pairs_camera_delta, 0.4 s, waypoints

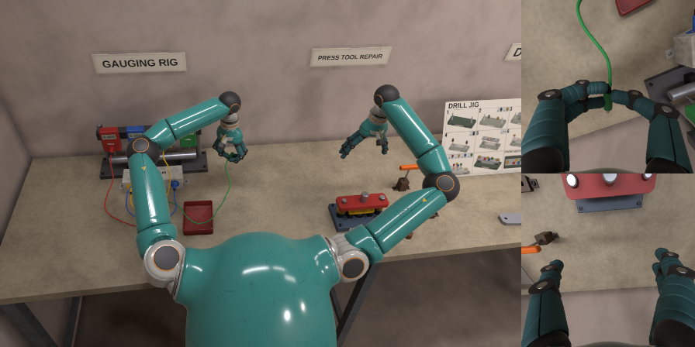R 350 -74 1327, -8 64 76, -99 4 -14, 126, tips 0 -75 146, 12 74 147, -12 74 147. L -107 -52 1370, -5 71 70, -93 -28 22, 4, tips 0 11 129, 12 -8 130, -12 -10 131. Base. Camera 1923, 5 -71 -70

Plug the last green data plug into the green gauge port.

R: position x=+0 y=+0 z=+0 | L: position x=-137 y=-17 z=+10 rotation rx=+0.6 ry=-17.1 rz=-16.8 grip=-4 thumb thumb_x=+0 thumb_y=-19 thumb_z=-13 index index_x=+0 index_y=+15 index_z=-10 middle middle_x=+0 middle_y=+17 middle_z=-10 | base forward=+0 left=+0 turn_left=+0.0
